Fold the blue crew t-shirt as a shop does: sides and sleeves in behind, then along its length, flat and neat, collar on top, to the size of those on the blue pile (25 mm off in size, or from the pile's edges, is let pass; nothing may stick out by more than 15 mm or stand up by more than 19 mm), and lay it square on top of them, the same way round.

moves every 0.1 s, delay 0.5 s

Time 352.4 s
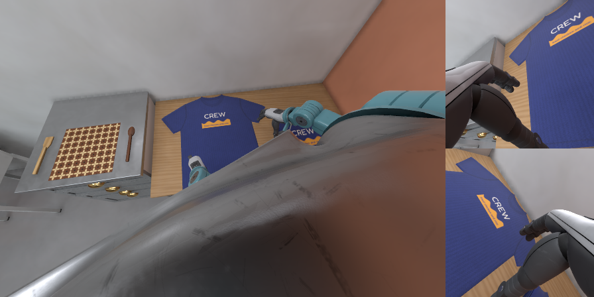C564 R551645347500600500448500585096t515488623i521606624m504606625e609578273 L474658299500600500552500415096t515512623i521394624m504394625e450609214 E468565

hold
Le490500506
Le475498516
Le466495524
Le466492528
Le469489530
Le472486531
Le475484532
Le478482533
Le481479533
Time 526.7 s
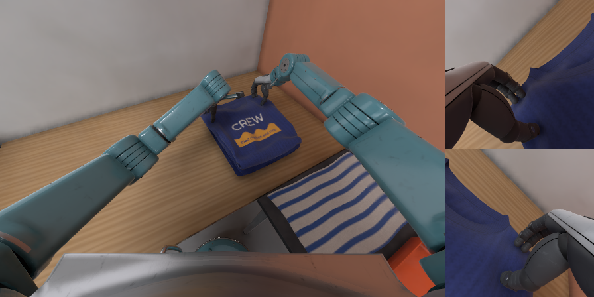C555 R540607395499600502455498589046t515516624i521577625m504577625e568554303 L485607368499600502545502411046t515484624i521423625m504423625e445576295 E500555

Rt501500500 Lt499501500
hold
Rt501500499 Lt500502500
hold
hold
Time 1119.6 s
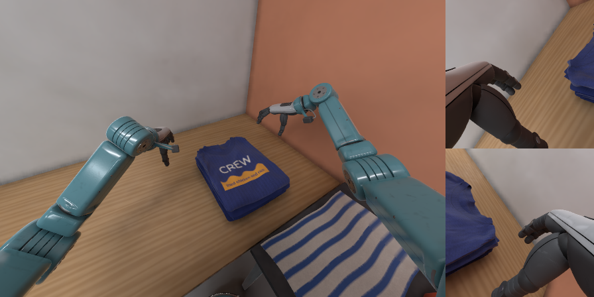C542 R550592387482598513421478558090t515494624i521600625m504599625e584569302 L450593351499598518507518402090t515506624i521401625m504401625e409586272 E492542

L522501519503502500500
L523501520503502500500
L524501521503502500500
L525501522504502500500
L526502522504503500500
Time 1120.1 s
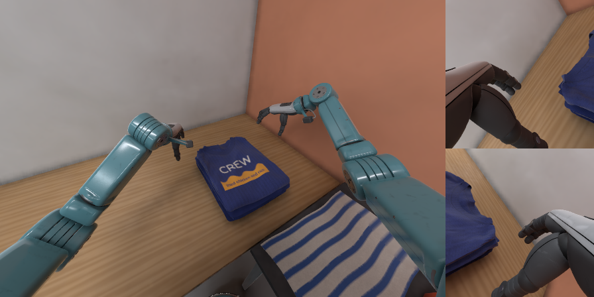C542 R550592387483598513421478558090t515494624i521600625m504599625e584569302 L460593359499598522505522403090t515506624i521401625m504401625e417585277 E492542

L526502522504503500500
L525502522504502500500
L525502521504502500500e520486509
L524504519503503500500e517484509
L521506518503502500500e515483509
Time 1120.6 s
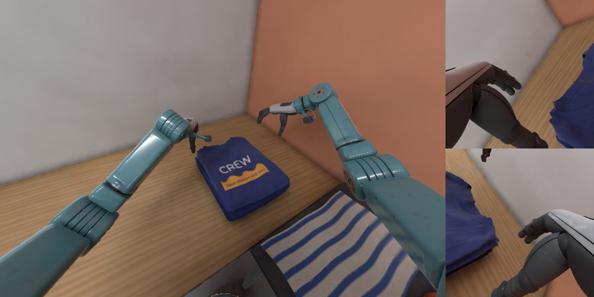C542 R550592387483598513421478558090t515494624i521600625m504599625e584569302 L473594371500596527501527404090t515506624i521401625m504401625e428581283 E492542

L518510516e514485508
L515512515502501499500e514486507
L513514512e514487505
L510515510e514488504
L509517508500500500500e515490503
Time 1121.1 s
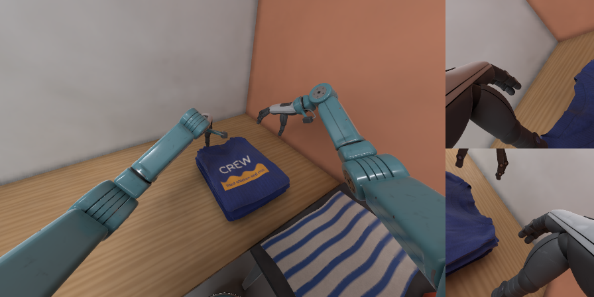C542 R550592388482598513421478558090t515494624i521600625m504599625e584569302 L486596382500595532497532405090t515506624i521401625m504401625e439574288 E492542

L507516507e515492502
L504509504e509495501
hold
hold
hold
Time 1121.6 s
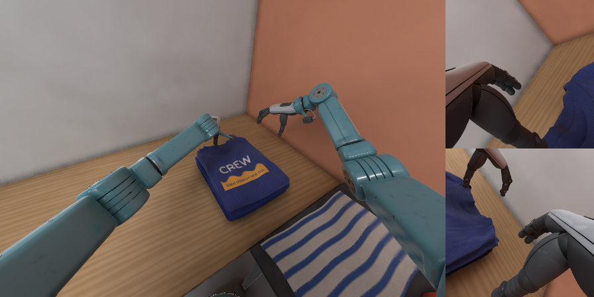C542 R550592387482598513421478558090t515494624i521600625m504599625e584569302 L493604388501594534496534406090t515506624i521401625m504401625e447567290 E492542

L499501500
L499502500
L500503501
L500504501e501497501
L501504500e500496501
L500504500e499497501
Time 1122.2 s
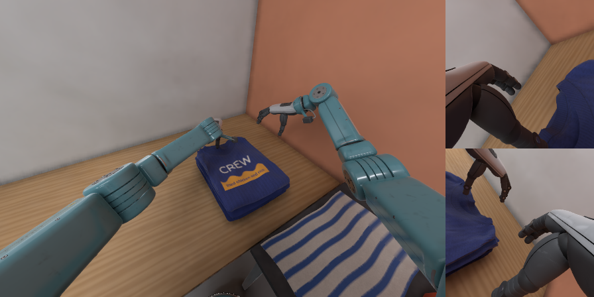C542 R550592387482598513421478558090t515494624i521600625m504599625e584569302 L494606389501594534496534406090t515506624i521401625m504401625e449565290 E492542

L500504500e500498501
L499504500e500499500
L500504500e500499500
L500504500e501498500
L500504500e501498501
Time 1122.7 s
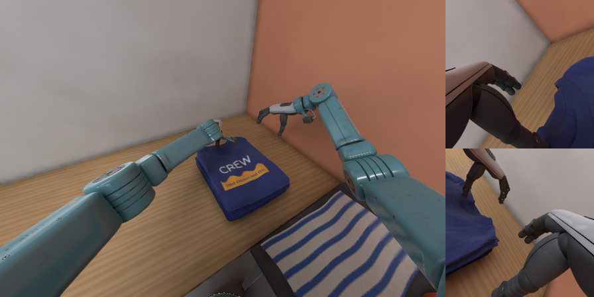C542 R550592387482598513421478558090t515494624i521600625m504599625e584569302 L494608389501594534496534406090t515506624i521401625m504401625e449564291 E492542

L500504500e501498500
L500504500e501499500
L501504500e501499500
L501504500e501499500
L500504500e501498500
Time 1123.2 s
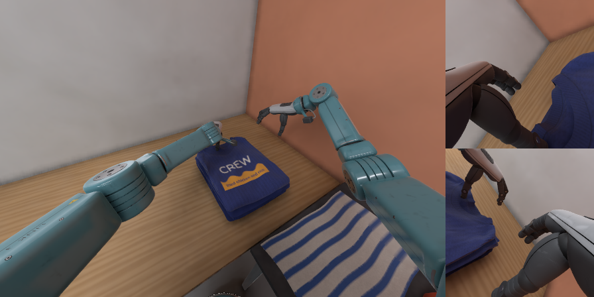C542 R550592387482598513421478558090t515494624i521600625m504599625e584569302 L494610389501594534496534406090t515506624i521401625m504401625e450564291 E492542

L500504500e501499500
L500505500e502500499
L500500500e499501500
hold
hold
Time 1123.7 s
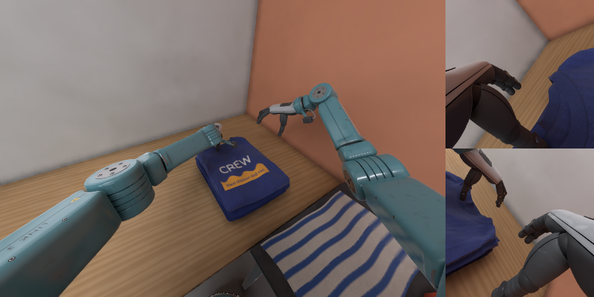C542 R550592387482598513421478558090t515494624i521600625m504599625e584569302 L494612389501594534496534406090t515506624i521401625m504401625e450563291 E492542

hold
Lt501501500
hold
hold
hold
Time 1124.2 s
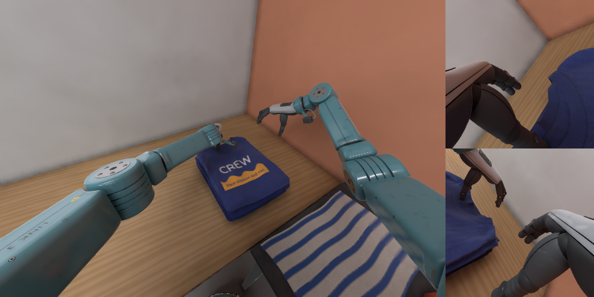C542 R550592387482598513421478558090t515494624i521600625m504599625e584569302 L494612389501594533496533406090t515505624i521401625m504401625e450563291 E492542

L500502500
Lt501501500
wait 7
Lt501502500
hold
Lt501502499
hold
Lt501503499
L499501501501500500500
L499501502502500501500
L499502502502500501500
L499502502502500501500
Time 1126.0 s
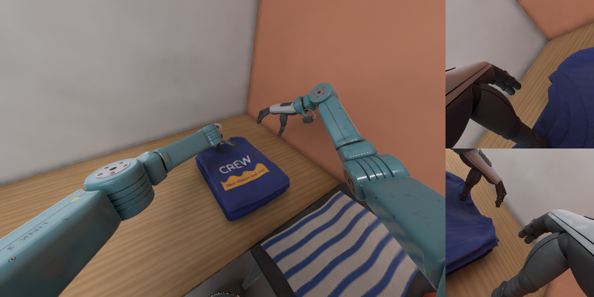C542 R550592387482598513421478558090t515494624i521600625m504599625e584569302 L494612389501594533496533406089t515505625i521401625m504401625e450563291 E492542

L499502502502500501500
L499502502503500501500t499499500
L498502502
L497502503502500501500t499497500
L497502503502500501500t498496500
